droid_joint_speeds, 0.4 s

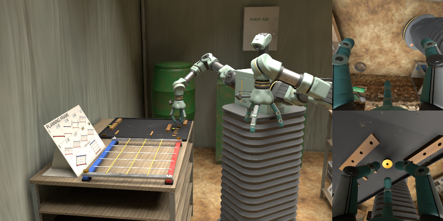R joints 32 108 -68 109 -102 62 0, 231 -593 59, 0 -1 -100, -97 24 0, 38, tips 0 -27 146, 23 13 147, -24 14 146. L joints 119 72 -90 107 -132 148 -111, 382 416 328, 0 0 -100, 0 -100 0, 142, tips 0 82 147, 71 -41 147, -71 -41 147. Torso joints 357. Base. Camera 1287 1457 743, -41 -88 -26, -90 43 -2

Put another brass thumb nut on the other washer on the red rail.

[0.00, 0.00, 0.00, 0.01, -0.01, -0.01, 0.02, 0.73, 0.000, 0.000, 0.000, 0.000, 0.000, 0.000, 0.000, 0.000, 0.000, 0.00, 0.00, 0.00, 0.00, 0.00, 0.00, 0.00, 0.00, 0.000, 0.000, 0.000, 0.000, 0.000, 0.000, 0.000, 0.000, 0.000, 0.000, 0.000, 0.000, 0.000]
